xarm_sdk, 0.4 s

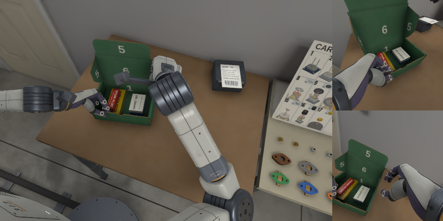R 537 -126 1021, 16 30 -94, 95 20 23, 30, tips 15 24 125, 23 69 126, 7 69 125, -10 40 66, -21 39 59. L 455 38 861, -4 -54 -84, -100 -5 8, 0, tips 17 -38 124, 23 -50 125, 5 -49 123, -10 -43 55, -23 -41 50. Camera 189 -283 1513, 47 16 -87, 34 -94 1
right.set_servo_cartesian([537.1, -125.8, 1020.6, 166.3, -14.9, 105.2])
right.set_gripper_position(266)
right.move_thumb(15.2, 24.1, 124.6)
right.move_index(23.2, 69.1, 125.5)
right.move_middle(6.6, 69.1, 125.4)
right.move_ring(-9.9, 40.0, 66.1)
right.move_little(-21.5, 38.6, 59.1)
left.set_servo_cartesian([455.2, 37.5, 860.7, 174.5, -32.3, -84.1])
left.set_gripper_position(0)
left.move_thumb(16.9, -37.6, 124.3)
left.move_index(22.9, -50.1, 125.1)
left.move_middle(5.2, -48.5, 123.2)
left.move_ring(-10.2, -43.3, 54.9)
left.move_little(-23.0, -41.1, 50.3)

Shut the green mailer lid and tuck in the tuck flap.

right.set_servo_cartesian([575.8, -67.5, 1079.1, 164.1, -5.3, 103.7])
right.set_gripper_position(270)
right.move_thumb(15.4, 23.9, 124.1)
right.move_middle(6.7, 69.1, 125.4)
right.move_ring(-9.9, 40.1, 65.9)
right.move_little(-21.0, 38.6, 58.4)
left.set_servo_cartesian([453.3, 35.0, 848.4, 172.9, -33.0, -83.3])
left.move_thumb(18.6, -69.7, 109.2)
left.move_index(19.4, -35.5, 118.0)
left.move_middle(4.4, -36.6, 116.3)
left.move_ring(-10.1, -43.7, 55.2)
left.move_little(-22.2, -41.2, 51.0)
